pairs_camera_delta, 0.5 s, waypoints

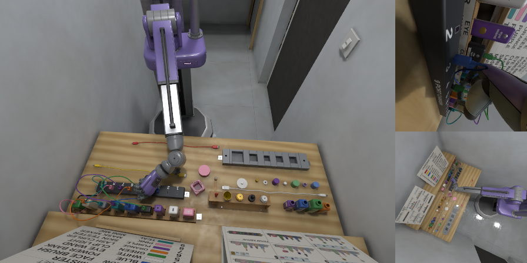R -268 251 846, -87 18 45, -13 81 -57, 0, tips 17 35 105, 19 60 104, 7 32 70, -8 29 64, -17 31 57. Base. Camera 891, -2 -55 -83

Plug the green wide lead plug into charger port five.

position x=+2 y=+3 z=+6 rotation rx=-0.8 ry=+0.4 rz=+1.6 thumb thumb_x=+3 thumb_y=+21 thumb_z=-16 index index_x=+5 index_y=-22 index_z=-16 middle middle_x=+0 middle_y=-1 middle_z=+0 ring ring_x=+0 ring_y=+0 ring_z=-2 little little_x=+1 little_y=+0 little_z=+1 | base forward=+0 left=+0 turn_left=+0.0
